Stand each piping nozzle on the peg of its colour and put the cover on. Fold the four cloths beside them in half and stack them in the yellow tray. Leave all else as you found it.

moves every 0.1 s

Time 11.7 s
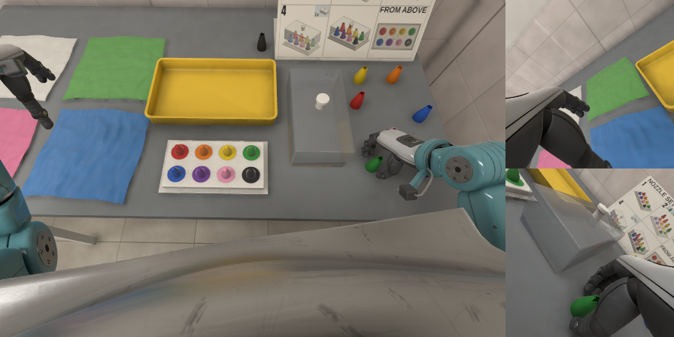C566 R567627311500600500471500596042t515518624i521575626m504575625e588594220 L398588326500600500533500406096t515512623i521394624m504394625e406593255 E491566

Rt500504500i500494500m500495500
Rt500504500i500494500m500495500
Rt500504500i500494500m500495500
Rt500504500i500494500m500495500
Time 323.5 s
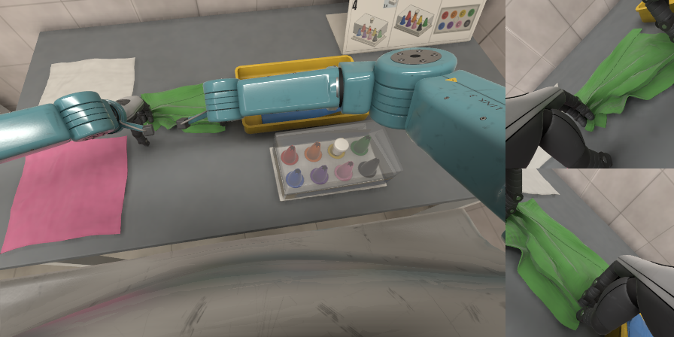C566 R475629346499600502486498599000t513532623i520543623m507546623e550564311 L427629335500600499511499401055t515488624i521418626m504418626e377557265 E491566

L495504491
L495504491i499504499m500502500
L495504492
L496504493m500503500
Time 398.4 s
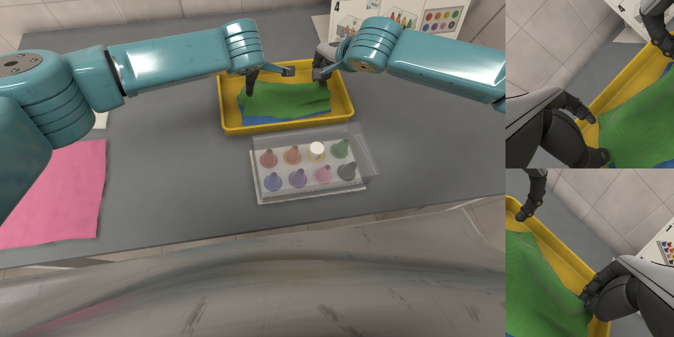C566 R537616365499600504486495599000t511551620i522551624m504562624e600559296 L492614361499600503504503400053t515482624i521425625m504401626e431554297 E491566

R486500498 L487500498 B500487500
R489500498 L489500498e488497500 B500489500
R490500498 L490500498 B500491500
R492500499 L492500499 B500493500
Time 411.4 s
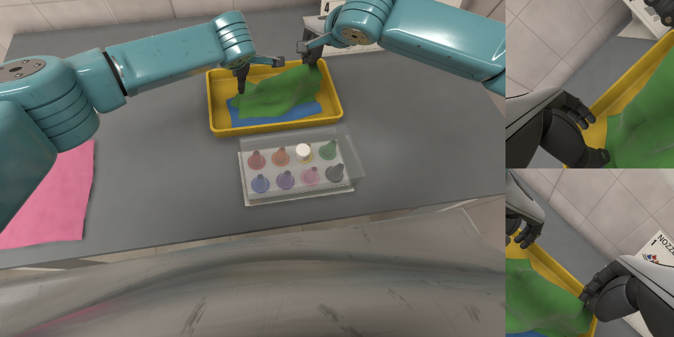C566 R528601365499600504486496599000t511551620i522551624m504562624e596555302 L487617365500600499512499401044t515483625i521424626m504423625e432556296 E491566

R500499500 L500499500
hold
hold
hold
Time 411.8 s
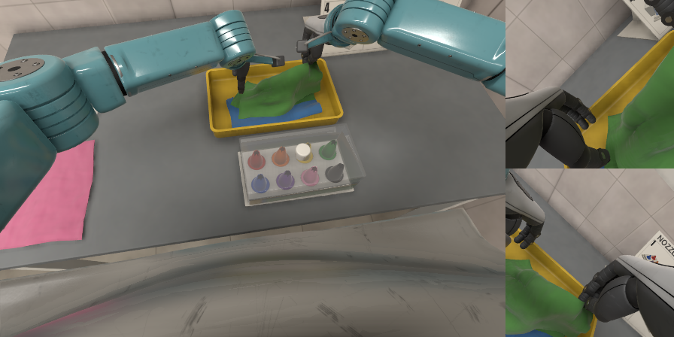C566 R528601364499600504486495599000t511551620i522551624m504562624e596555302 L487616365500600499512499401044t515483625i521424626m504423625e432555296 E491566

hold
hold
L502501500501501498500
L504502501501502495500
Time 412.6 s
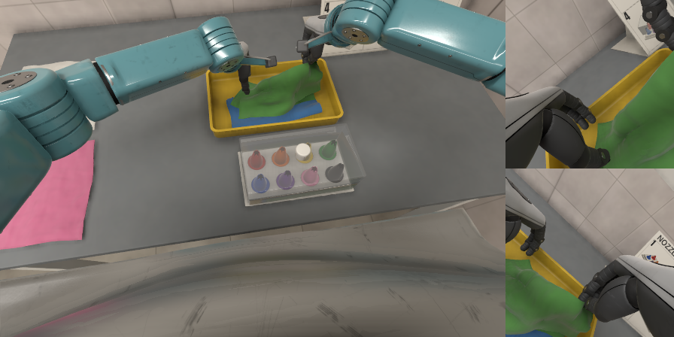C566 R528601365499600504486495599000t511551620i522551624m504562624e596555302 L491618366516599501506500400044t515483625i521424626m504423625e428559295 E491566

L507508502501504489500
L508510502501503490500
L509512502500502492500
L508513502500502494500
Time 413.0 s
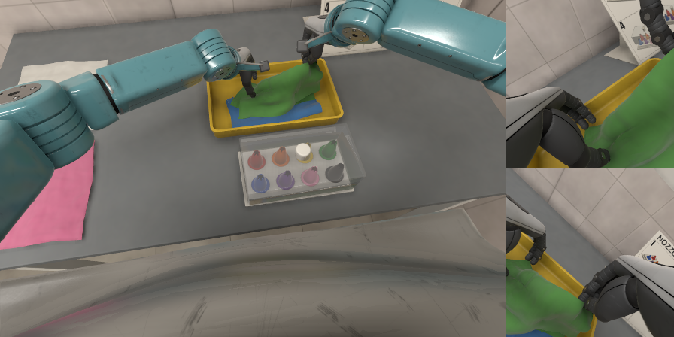C566 R528601364499600504486495599000t511551620i522551624m504562624e596555302 L495622367531595501501500400044t515483625i521424626m504423625e427562293 E491566

L506511501500502496500
L504508500
L502504501500501499500
hold
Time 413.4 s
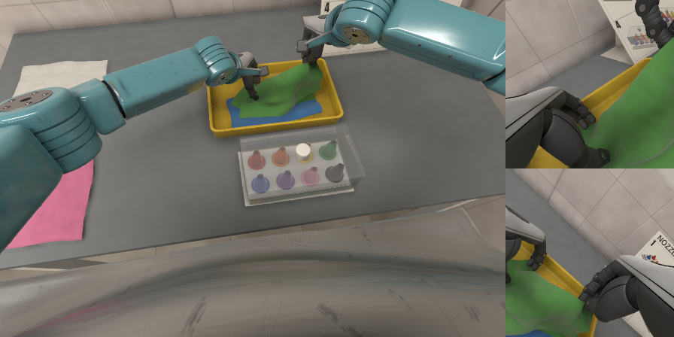C566 R528601364499600504486495599000t511551620i522551624m504562624e596555302 L497625368534594500499500400044t515483625i521424626m504423625e429564292 E491566

hold
hold
Lt500495500i500506500m500505500
hold
Lt500495500i500506500m500505500
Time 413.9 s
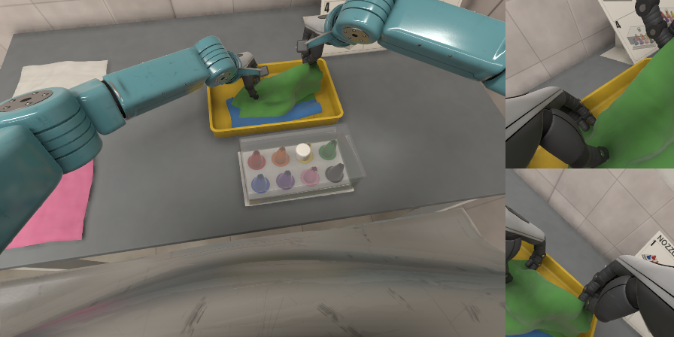C566 R528601364499600504486495599000t511551620i522551624m504562624e596555302 L497625367534594500499500400035t515479625i521429626m504428625e429564292 E491566

Lt500495500i500507500m500505500
Lt500496500i500506500m500505500
Lt500495500i500507500m500505500
Lt500495500i500507500m500505500
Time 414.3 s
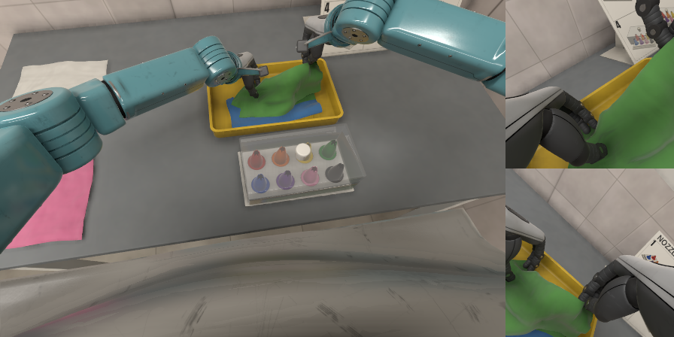C566 R528601364499600504486495599000t511551620i522551624m504562624e596555302 L497625367534594500499500400025t515475625i521436626m504433625e429564292 E491566

Lt500495500i500507500m500505500
Lt500495500i500507500m500505500
Lt500495500i500507500m500505500
Lt500495500i500507500m500505500
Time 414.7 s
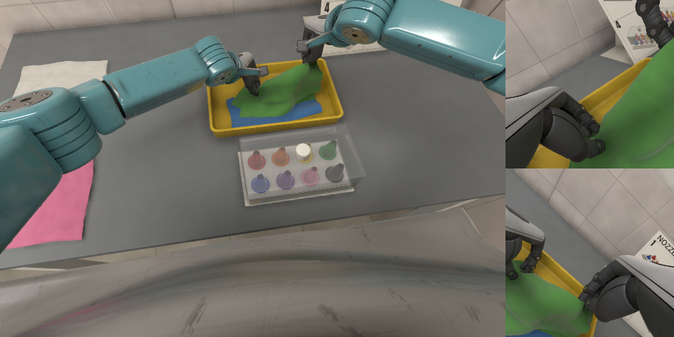C566 R528601364499600504486495599000t511551620i522551624m504562624e596555302 L497625367534594500499500400011t515468625i521445626m504439626e429564292 E491566

Lt500494500i500508499m500505500
Lt500494500i500508498m500506500
Lt500494500m500506500
Lt500494500m500506500
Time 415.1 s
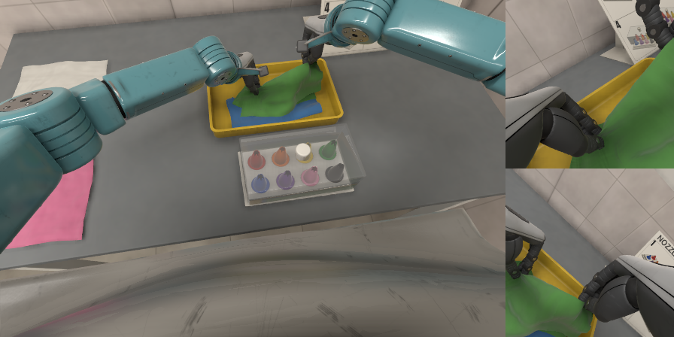C566 R528601364499600504486495599000t511551620i522551624m504562624e596555302 L497625367534594500499500400001t515464625i522450625m504445626e429564292 E491566

Lt500492499m500506499
Lt500496499m500507499
Lt500489497i499507498m500504498
Lt502476491i497515494m501507496
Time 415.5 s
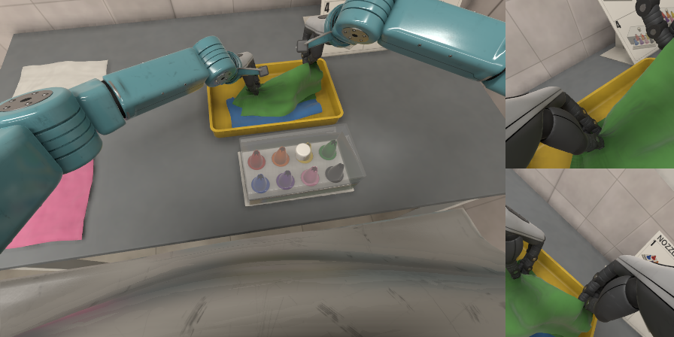C566 R528601364499600504486495599000t511551620i522551624m504562624e596555302 L497625367534594500499500400000t515464626i522450626m503449626e429564292 E491566

Lt504465484i496522489m501510493
Lt504462482i494523488m501512493
Li493521489
Li495522488
Li496523488
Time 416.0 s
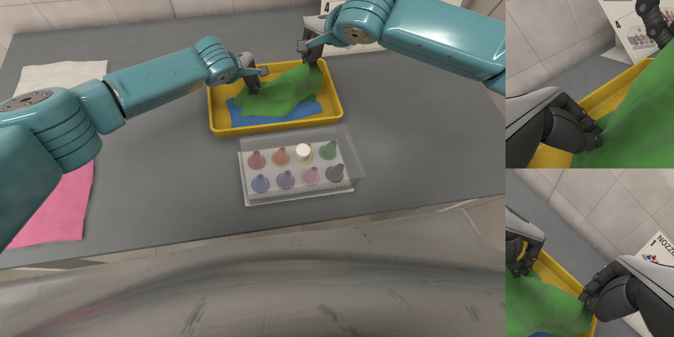C566 R528601364499600504486495599000t511551620i522551624m504562624e596555302 L497625367534594500499500400000t514462625i521451625m501449625e429564292 E491566

hold
hold
hold
hold
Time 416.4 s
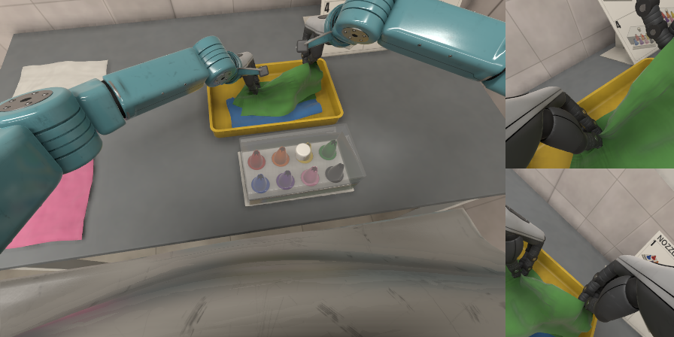C566 R528601364499600504486495599000t511551620i522551624m504562624e596555302 L497625367534594500499500400000t514462625i521450625m501449625e429564292 E491566

L497496498
L495491497500499502500
L492485496500499503500
L492481495500500503500
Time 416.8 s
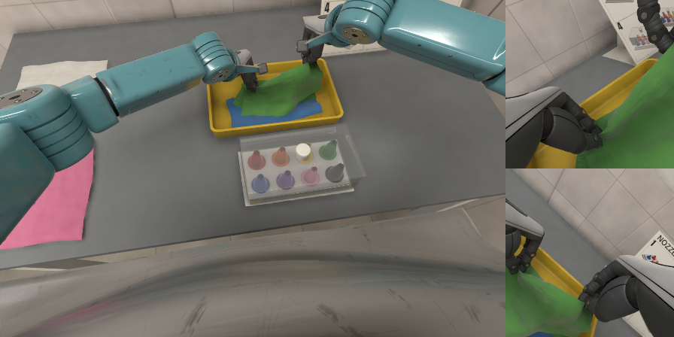C566 R528601364499600504486495599000t511551620i522551624m504562624e596555302 L495622366532595500500500400000t514462625i521450625m501449625e426563293 E491566

L492479494500500504500
L493479493500500504500
L494478493500501505500e490485504
L495479493500501505500
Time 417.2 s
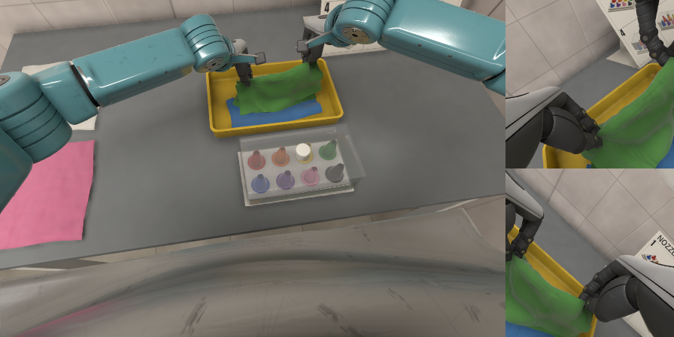C566 R528601365499600504486495599000t511551620i522551624m504562624e596555302 L491613363526597500499501400000t514462625i521450625m501449625e421558294 E491566

L496481494500500504500
L497484494500500504500
L497487496
L498491497499500502500
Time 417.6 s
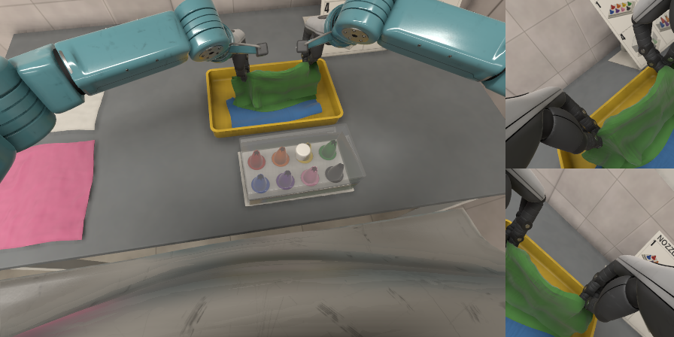C566 R528601365499600504486495599000t511551620i522551624m504562624e596555302 L489606361521598501499501400000t514461625i521450625m501449625e418554295 E491566

hold
hold
L500500500
hold
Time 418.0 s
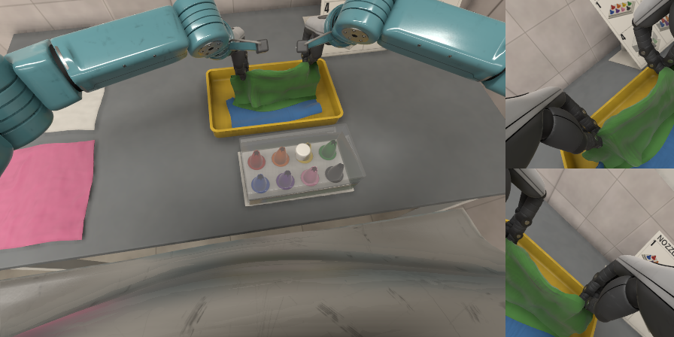C566 R528601365499600504486495599000t511551620i522551624m504562624e596555302 L489605361520598500499500400000t514461625i521450625m501449625e418553295 E491566

hold
hold
R500495500499499499500 L499494499500499501500
R500490499 L499488498
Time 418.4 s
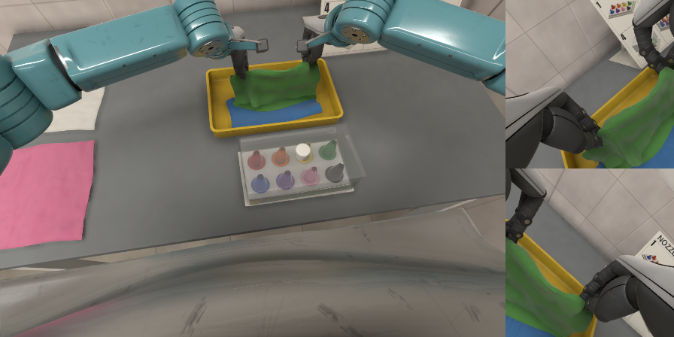C566 R528600364500600504486496599000t511551620i522551624m504562624e596555302 L489604360519598500500500400000t514461625i521450625m501449626e418553295 E491566

R500484498498499500500 L498482497500499502500
R501482497498499500500 L498478495500499503500
R501480495498498500500 L498477493500498504500e497485503
R501481492498498500500 L498478490500498504500e497484503
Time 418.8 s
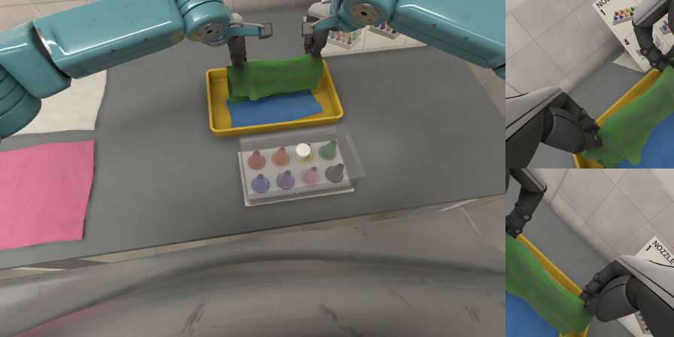C566 R528593363500600501484499599000t511551620i522551624m504562624e597552303 L488595359515599500501500400000t514461625i521450625m501449625e417548296 E491566

R502484488 L499481486500499503500
R503488485499499500500 L501484483500499503500
R502492484e508493496 L502488482
R502494485500499500500 L502491483500499502500
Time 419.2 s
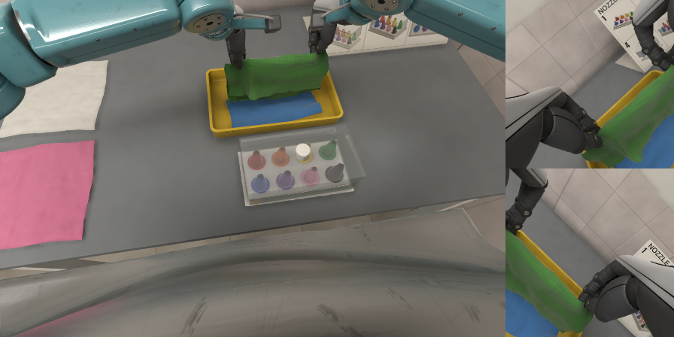C566 R529588357500600500482500598000t511551620i522551624m504563624e599549301 L488588352511599501503501400000t514461625i521450625m501449625e416544297 E491566

R502495488 L501494487
R501497492i498485492 L501496491499499501500
hold
R500500499
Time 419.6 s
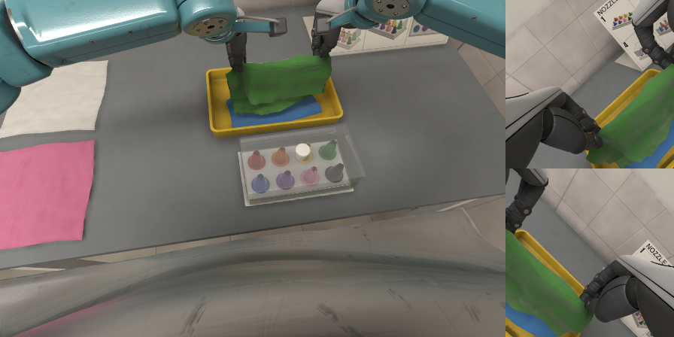C566 R529586354500600500481500598000t510551620i520552624m504563624e601548300 L488587348510600501504500400000t514461625i521450625m501449625e415543297 E491566

L500500500
Ri500484492
hold
hold
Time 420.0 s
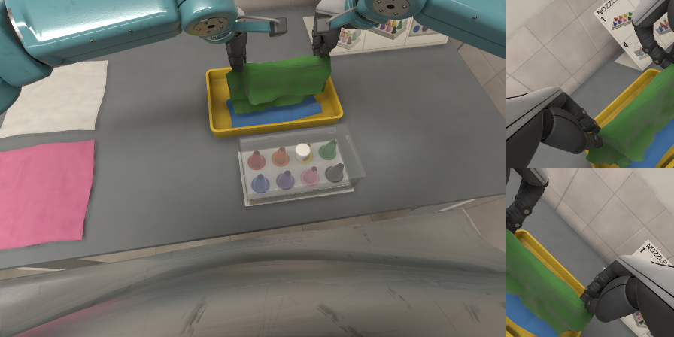C566 R529586353500600500481500598000t509551620i520552624m504563624e601548300 L488587348510600500504500400000t514461625i521450625m501449625e416543297 E491566

hold
hold
hold
hold
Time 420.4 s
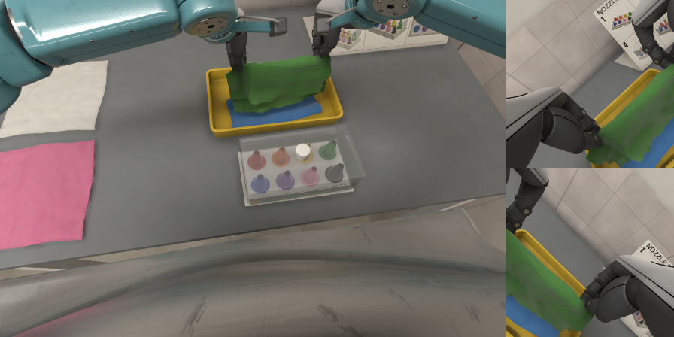C566 R529586353500600500481500598000t509551620i520552624m504563624e601548300 L488587348510600500504500400000t514461625i521450625m501449625e416543297 E491566

hold
hold
hold
hold
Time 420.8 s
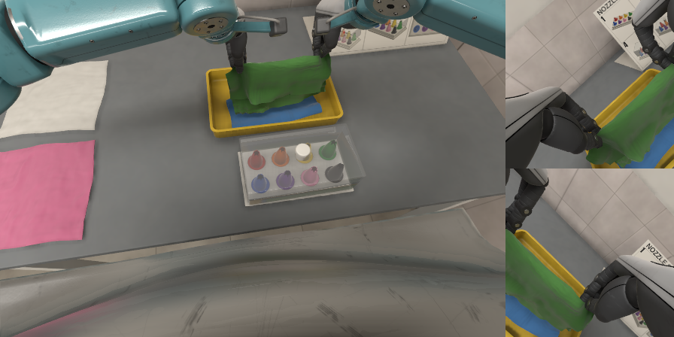C566 R529586353500600500481500598000t509551620i520552624m504563624e601548300 L488587348510600500504500400000t514461625i521450625m501449625e416543297 E491566

hold
hold
hold
hold
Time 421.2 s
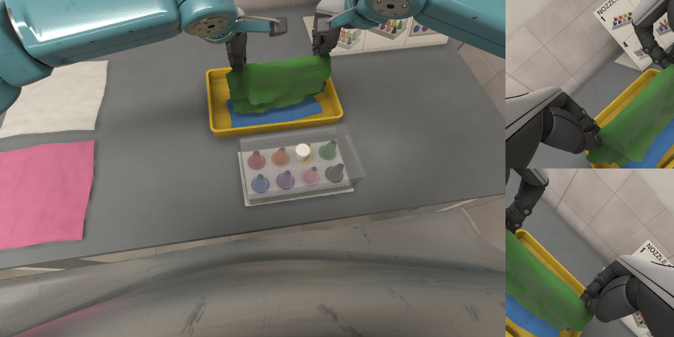C566 R529586353500600500481500598000t509551620i520552624m504563624e601548300 L488587348510600500504500400000t514461625i521450625m501449625e416543297 E491566

hold
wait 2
R501501498 L500501498
R501502496 L501502495
R501504494 L502503493
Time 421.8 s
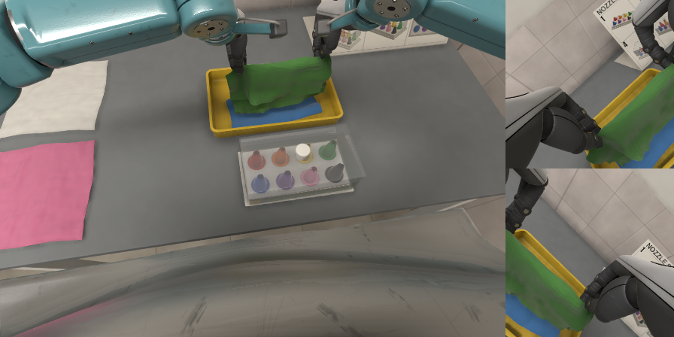C566 R530587353500600500481500598000t509551620i520552624m504563624e602548300 L488587347510600500504500400000t514461625i521450625m501449625e415544297 E491566

R500506493 L502503493
R500507493 L502505494
R500507495 L501507495
R500508499 L501507499
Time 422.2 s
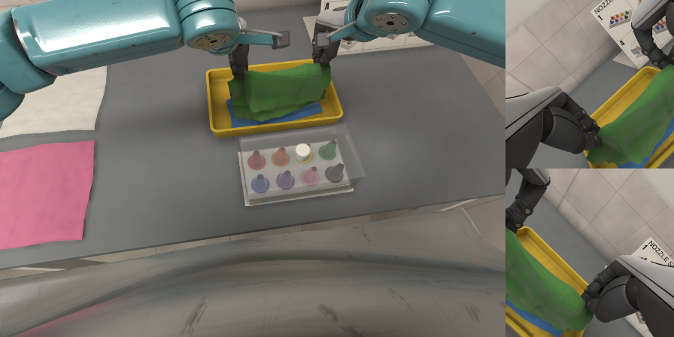C566 R530589350500600500481500598000t509551620i520552624m504563624e603549299 L489589344510600500504500400000t514461625i521450625m501449625e415545296 E491566

R500508502 L500507504
R499508506 L499507507
R499507508 L499506508
R498505508 L498504508
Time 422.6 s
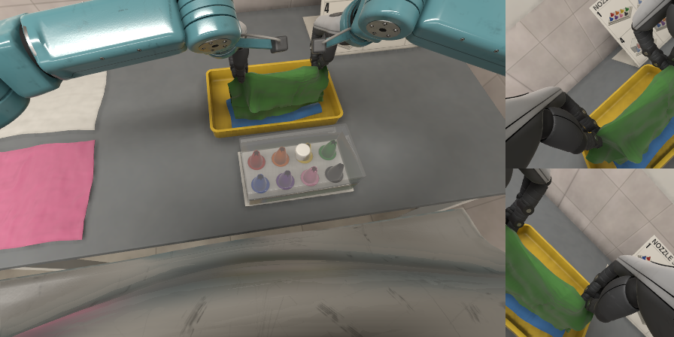C566 R529593352500600500481500598000t509551620i520552624m504563624e602551299 L489592347510600500504500400000t514461625i521450625m501449625e416546296 E491566

R499504508 L499503508
R499503508 L499503508
R499503507 L499503507
R499502506 L499502505501500500500
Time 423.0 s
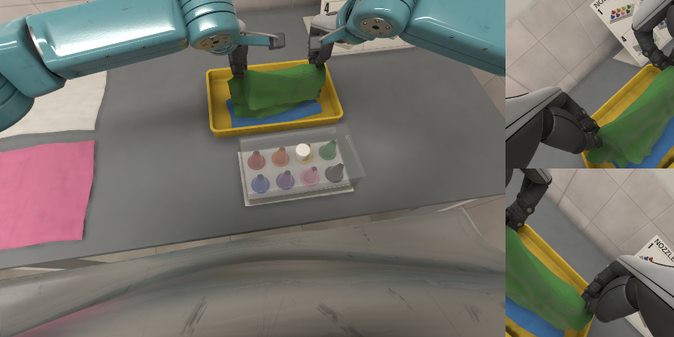C566 R529594355500600500481500598000t509551620i520552624m504563624e600552300 L488593350510600500504500400000t514461625i521450625m501449625e417547296 E491566

R499501504 L500501503
hold
hold
hold
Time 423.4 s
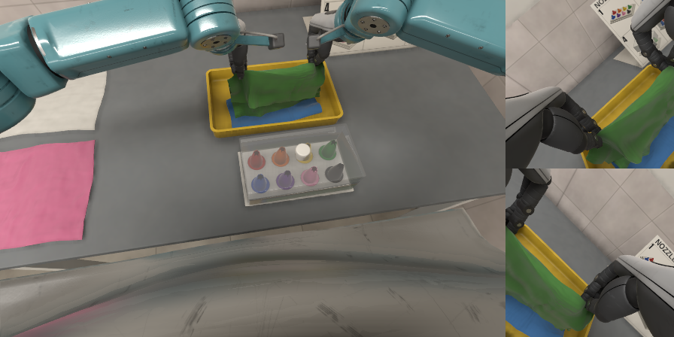C566 R529594356500600500481500598000t509551620i520552624m504563624e600552300 L488594351510600501504501400000t514461625i521450625m501449625e417547296 E491566

hold
hold
R501499498 L500498499
R501497496 L500497498
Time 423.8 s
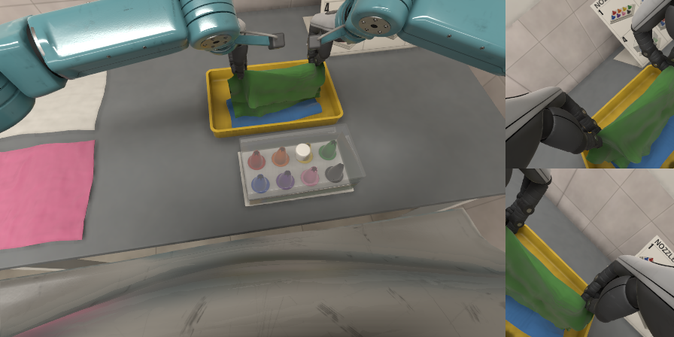C566 R529594356500600500481500598000t509551620i520552624m504563624e600552300 L489593350510600501504501400000t514461625i521450625m501449625e417547296 E491566

R501495494 L500495496e498494501
R501494492 L501493494
R501495490 L501493493
R501497489 L501494493
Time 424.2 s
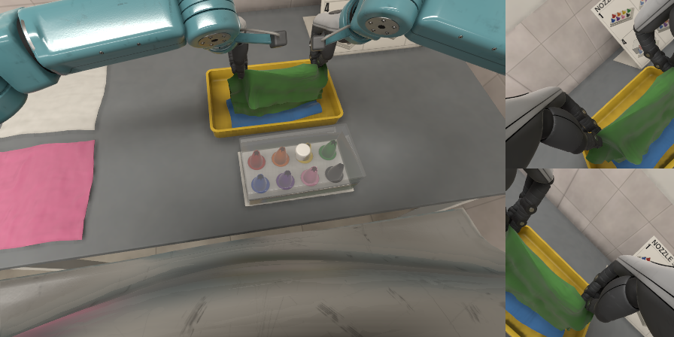C566 R529592352500600500481500598000t509551620i520552624m504563624e601551299 L489591348510600501504501400000t514461625i521450625m501449625e416545297 E491566

R501499489 L501496492
R501501490 L501498492
R501502490 L501499491
R501503489 L501499491
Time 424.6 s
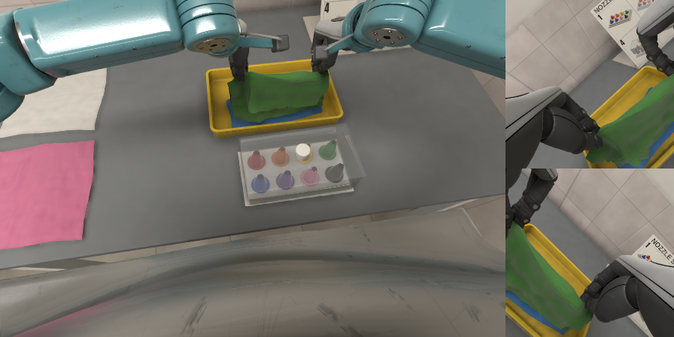C566 R530592348500600500481500598000t509551620i520552624m504563624e603551298 L489590344510600501504501400000t514461625i521450625m501449625e415545296 E491566

R502504490 L502499491
R501505492 L502500491
R500508495 L501504494
R500510498 L500507497
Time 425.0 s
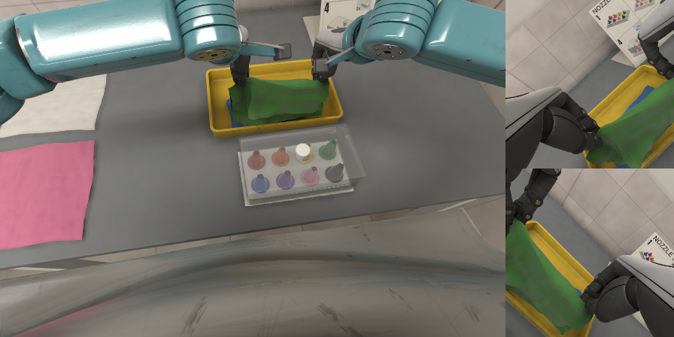C566 R530595345500600500481500598000t509551620i520552624m504563624e604552296 L490591341510600501504501400000t514461625i521450625m501449625e415546296 E491566

R500511501e500501500 L500508501
R499510504 L499507504
R498507507 L499506507
R498505509 L498505508
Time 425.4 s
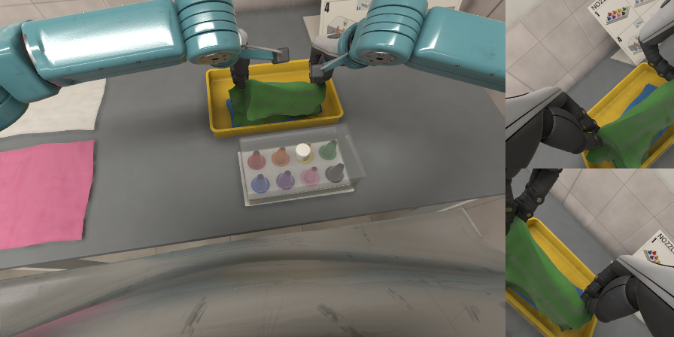C566 R530598347500600500481500598000t509551620i520552624m504563624e604553296 L489593343510600501504501400000t514461625i521450625m501449625e415547296 E491566

R499505510 L499504508
R499504510 L499504508
R499503509 L499503508
R499503508 L499502507
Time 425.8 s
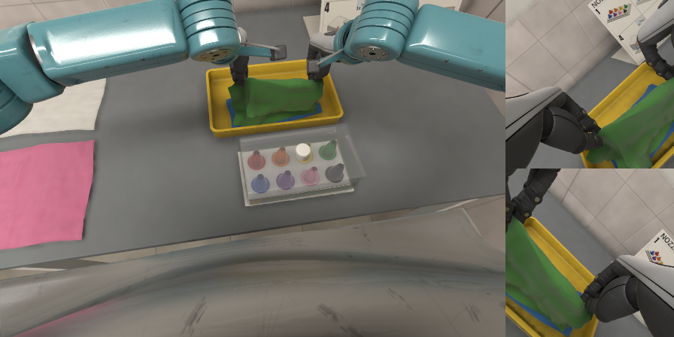C566 R529600351500600500481500598000t509551620i520552624m504563624e602554297 L489595346510600501504501400000t514461625i521450625m501449625e416548296 E491566

R499502506 L499502505
R499501504 L500502503
L500501502
R500500501
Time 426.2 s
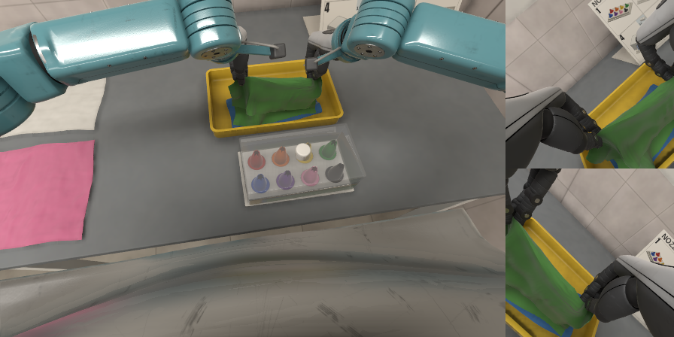C566 R529600352500600500481500598000t509551620i520552624m504563624e601554298 L489595348510600501504501400000t514461625i521450625m501449625e416548296 E491566

hold
hold
hold
R500501500 L500502499
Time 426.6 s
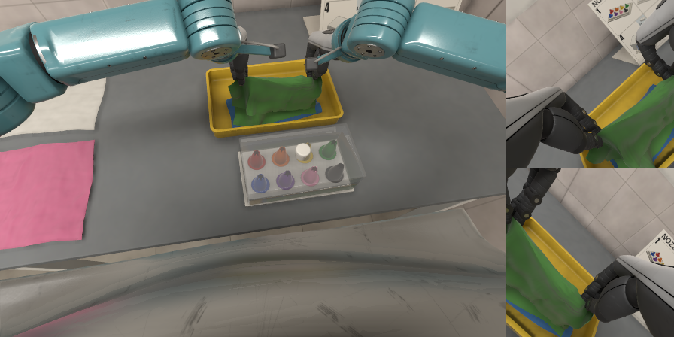C566 R529601352500600500481500598000t509551620i520552624m504563624e601554298 L489595348510600501504501400000t514461625i521450625m501449625e416548296 E491566

R501502499 L500505498
R501503499 L500508497e498501499
R501503499 L500509496
R501503499 L500509495
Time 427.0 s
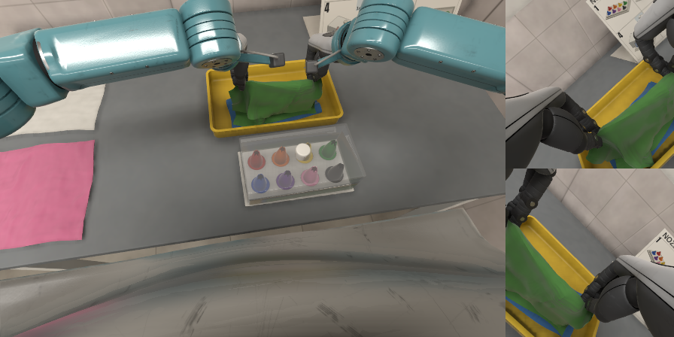C566 R529602352500600500481500598000t509551620i520552624m504563624e601554298 L489599346510600501504501400000t514461625i521450625m501449625e416549296 E491566

R501504499 L500510494
R500504499 L500510494
R500503498 L500509494
R501502498 L500507494
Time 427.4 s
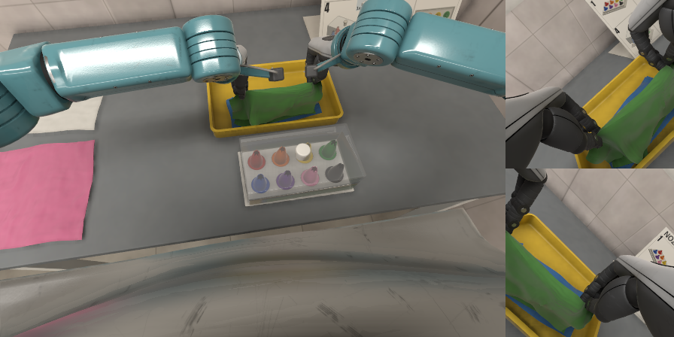C566 R529603351500600500481500598000t509551620i520552624m504563624e602555297 L489603344510600501504501400000t514461625i521450625m501449625e415552295 E491566

R501502498 L501506494
R500502499 L501505495
R500502499 L500504497
hold
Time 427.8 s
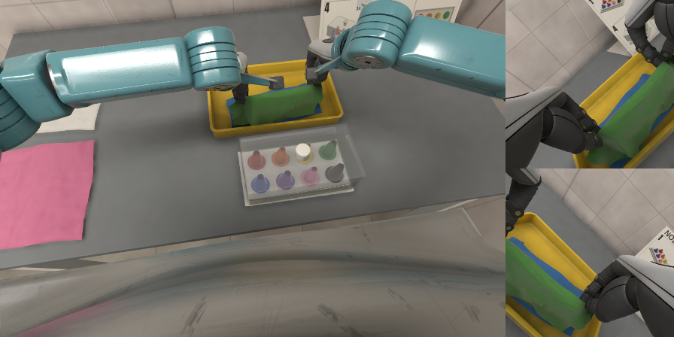C566 R529604351500600500481500598000t509551620i520552624m504563624e602555297 L489604342510600501504501400000t514461625i521450625m501449625e415553294 E491566

hold
hold
hold
hold
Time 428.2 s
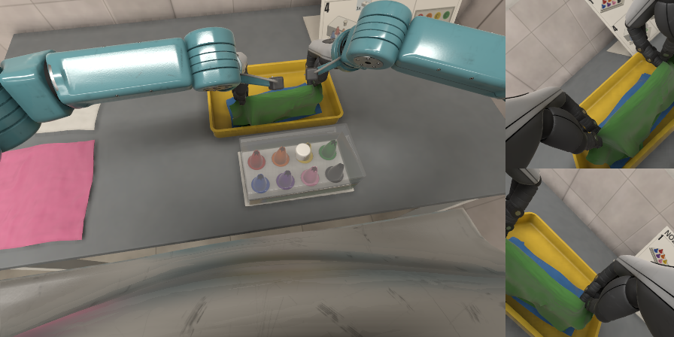C566 R529604351500600500481500598000t509551620i520552624m504563624e602555297 L489605342510600501504501400000t514461625i521450625m501449625e415553294 E491566

hold
R500501503 L500501503
R500502507 L500502507
R499504511 L499503511
R499506513 L498504513
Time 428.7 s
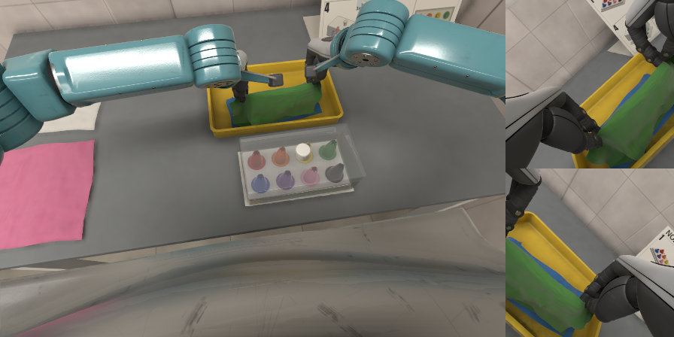C566 R529605353500600500481500598000t509551620i520552624m504563624e601556298 L489605345510600501504501400000t514461625i521450625m501449625e416553294 E491566

R498507513 L498506514
R498507512 L498507514
R499508512 L498508513
R499509511 L499508512e505498502
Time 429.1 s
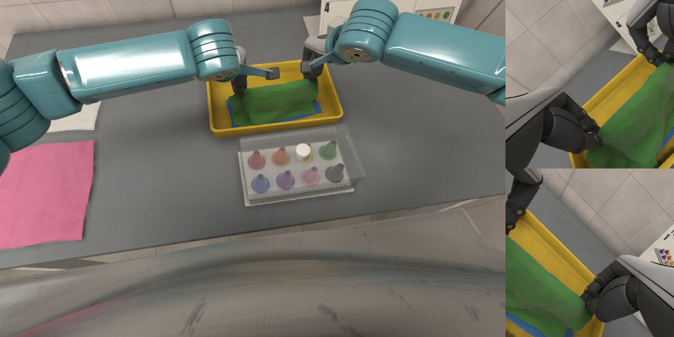C566 R529608359500600500481500598000t509551620i520552624m504563624e598557299 L488608350510600501504500400000t514461625i521450625m501449625e417554294 E491566

R499510511 L499509512e505499502
R499510511 L498509512
R498510511 L498511511
R498510510 L498511511
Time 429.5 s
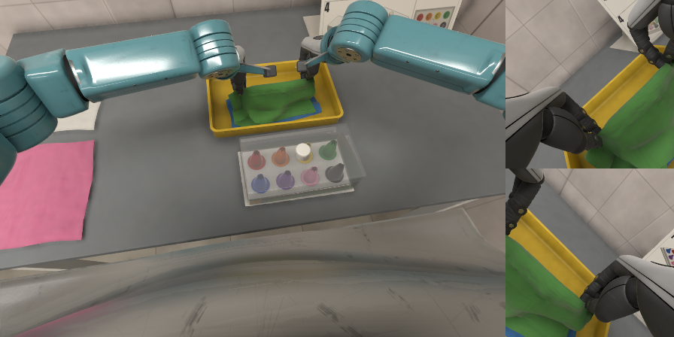C566 R528612363500600500481500598000t509551620i520552624m504563624e595559300 L487611355510600501504500400000t514461625i521450625m501449625e420554295 E491566

R499510508 L499510509
R499509507 L499508508
R499506506 L499507506
R500504504 L499505504
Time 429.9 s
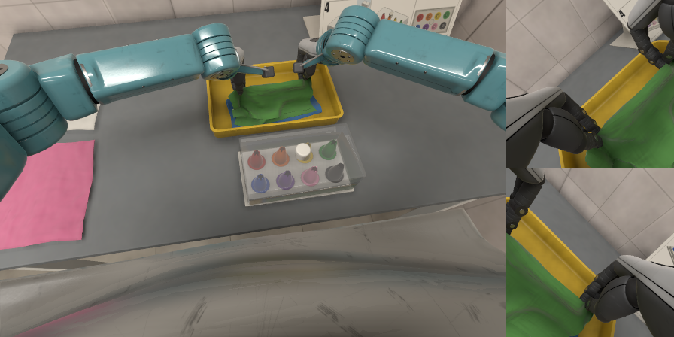C566 R528616367500600500481500598000t509551620i520552624m504563624e593560301 L487616359510600501504501400000t514461625i521450625m501449625e422556295 E491566

R500502502
hold
L500500500
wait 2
R500502502 L500502503
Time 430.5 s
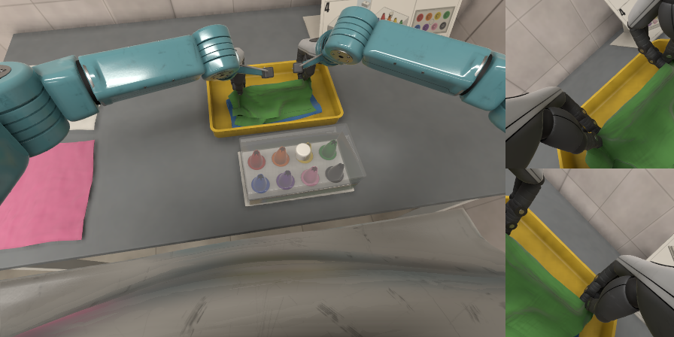C566 R527616367500600500481500598000t509551620i520552624m504563624e593561301 L487616359510600501504501400000t514461625i521450625m501449625e422556295 E491566

R499505505e496498503 L499504505
R499507508 L499505508
R500508511 L498506510
R499510511 L498508510
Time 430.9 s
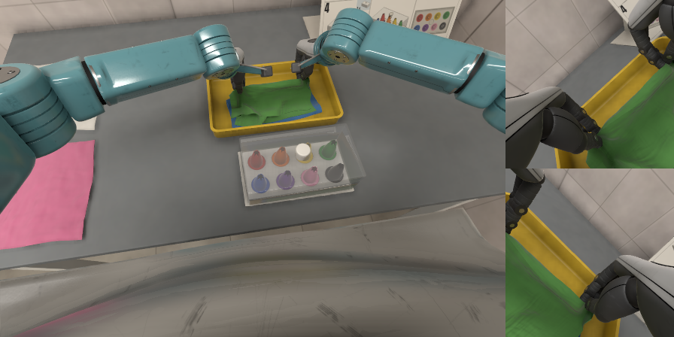C566 R527619371500600500481500598000t509551620i520552624m504563624e590561303 L486619363510600501504500400000t514461625i521450625m501449625e424557295 E491566

R499511510 L499508510
R500510508 L499508508
R500509506 L499508507
R500507505 L499506505
